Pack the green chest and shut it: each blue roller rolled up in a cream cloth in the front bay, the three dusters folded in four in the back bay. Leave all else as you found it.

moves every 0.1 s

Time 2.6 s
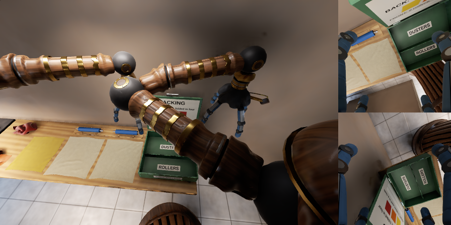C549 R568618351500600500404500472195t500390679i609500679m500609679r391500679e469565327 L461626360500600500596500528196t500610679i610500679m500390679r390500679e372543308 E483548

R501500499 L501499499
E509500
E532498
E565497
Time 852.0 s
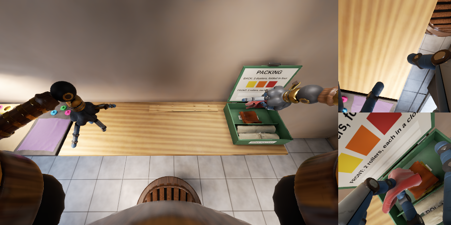C557 R652660380501582557500557418000t500491679i615500677m500511679r384500677e668535261 L398663338500600500586500449080t500550679i646500657m500451679r354500657e333593255 E500556

R514503503502500500500
R508505503
R505509501
R503512502
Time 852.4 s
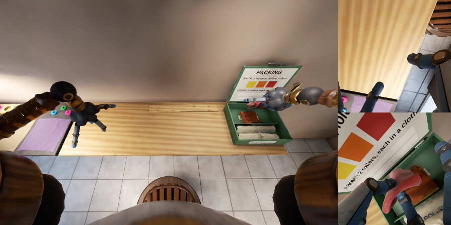C557 R656663382500582558500558418000t500491679i615500677m500511679r384500677e669539261 L398663338500600500586500449080t500550679i646500657m500451679r354500657e333593255 E500556

R502515502
R501516502
R501516501
R500514500e500512508
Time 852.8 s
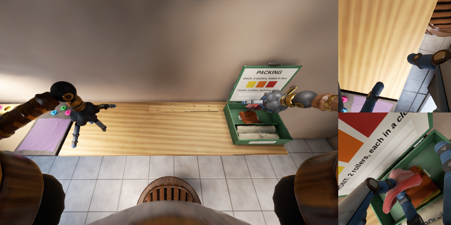C557 R656671383500582558500558418000t500491679i615500677m500511679r384500677e670546262 L398663338500600500586500449080t500550679i646500657m500451679r354500657e333593255 E500556

R500511500e500509506
R499505500e500506504
Re500504502
hold
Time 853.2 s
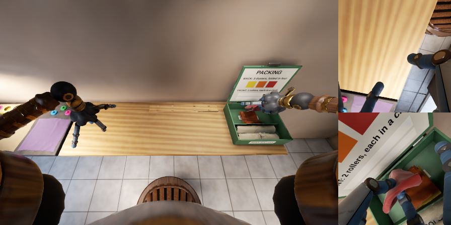C557 R656673383500582558500558418000t500491679i615500677m500511679r384500677e670549263 L398663338500600500586500449080t500550679i646500657m500451679r354500657e333593255 E500556

hold
hold
hold
hold
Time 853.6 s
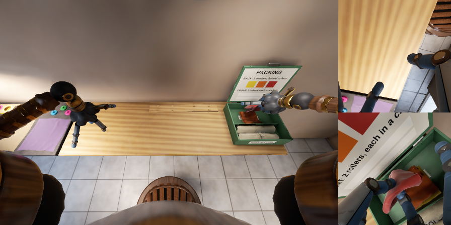C557 R656673383500582558500558418000t500491679i615500677m500511679r384500677e670549263 L398663338500600500586500449080t500550679i646500657m500451679r354500657e333593255 E500556

R498498499
hold
hold
R500499499
hold
